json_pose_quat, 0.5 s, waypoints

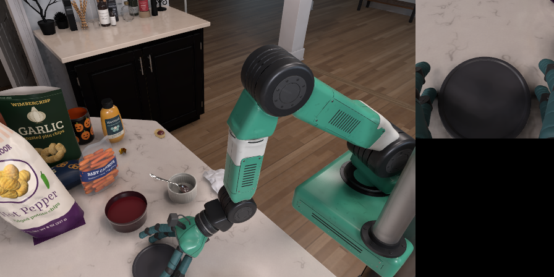R 264 546 26, 29 78 -56, 94 -35 0, 126, tips 18 -73 147, 18 73 147, -18 74 146, -18 -73 146. Camera -137 692 710, 62 -49 -61, -62 -79 0
{"arm": {"position": [0.264, 0.546, 0.026], "rotation": [0.269, -0.724, -0.505, -0.385], "gripper": 0.126, "thumb": [0.018, -0.073, 0.147], "index": [0.018, 0.073, 0.147], "middle": [-0.018, 0.074, 0.146], "ring": [-0.018, -0.073, 0.146]}}

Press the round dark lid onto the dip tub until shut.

{"arm": {"position": [0.264, 0.546, 0.025], "rotation": [0.269, -0.725, -0.505, -0.384], "gripper": 0.095, "thumb": [0.018, -0.059, 0.150], "index": [0.018, 0.052, 0.151], "middle": [-0.018, 0.051, 0.151], "ring": [-0.018, -0.051, 0.151]}}
